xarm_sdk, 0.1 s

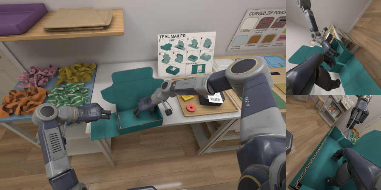R 527 -68 838, 14 3 -99, -7 100 2, 59, tips 15 10 124, 24 84 125, 6 83 125, -10 41 65, -21 40 59. L 475 153 924, 39 -17 -90, -5 98 -21, 49, tips 15 -16 124, 24 -79 125, 6 -81 125, -10 -41 63, -22 -40 57. Base. Head -7 49. Camera 110 -9 1488, 66 -8 -75, -12 -99 0
right.set_servo_cartesian([526.7, -68.2, 838.3, 178.8, 7.9, -176.1])
right.set_gripper_position(521)
right.move_thumb(14.7, 9.5, 124.4)
right.move_index(23.9, 83.6, 125.5)
right.move_middle(6.1, 83.1, 124.8)
right.move_ring(-9.9, 40.6, 65.1)
right.move_little(-20.9, 39.7, 58.7)
left.set_servo_cartesian([474.9, 153.5, 923.9, -167.2, 22.1, -172.2])
left.set_gripper_position(431)
left.move_thumb(15.1, -16.4, 124.3)
left.move_index(23.5, -79.3, 125.3)
left.move_middle(6.0, -80.7, 125.4)
left.move_ring(-10.2, -40.5, 63.3)
left.move_little(-21.6, -39.7, 57.1)
base.move(0.0, 0.0, 0.0)
head.move(-6.9, 48.6)

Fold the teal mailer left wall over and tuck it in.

right.set_servo_cartesian([526.6, -69.0, 830.7, 178.6, 8.0, -175.8])
right.set_gripper_position(511)
right.move_thumb(14.8, 10.6, 124.6)
right.move_index(24.1, 82.7, 125.7)
right.move_middle(6.1, 83.2, 124.9)
right.move_ring(-10.0, 40.6, 65.3)
right.move_little(-20.6, 39.7, 58.7)
left.set_servo_cartesian([453.3, 162.6, 925.1, -169.8, 28.9, -171.3])
left.set_gripper_position(463)
left.move_thumb(15.1, -12.7, 124.3)
left.move_index(23.5, -80.6, 125.2)
left.move_middle(6.0, -79.9, 125.3)
left.move_ring(-10.3, -40.4, 64.8)
left.move_little(-21.5, -39.5, 58.6)
base.move(0.2, 0.0, 0.0)
head.move(-6.7, 48.6)
